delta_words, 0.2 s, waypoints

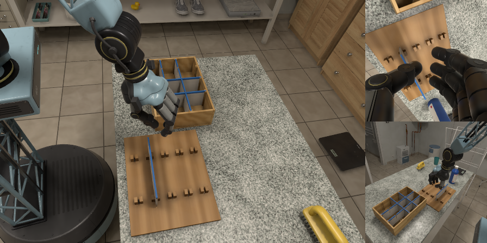R -19 582 448, 32 95 -6, 93 -32 -17, 13, tips 0 -19 176, 30 18 178, 0 17 178, -30 18 178. Camera 1610, 6 79 62, 100 -8 0

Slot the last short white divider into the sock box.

R left 7 down 12 near 42 tipnear 2 ccw 9 tipleft 5t500499500i500500500m500500500r500501500
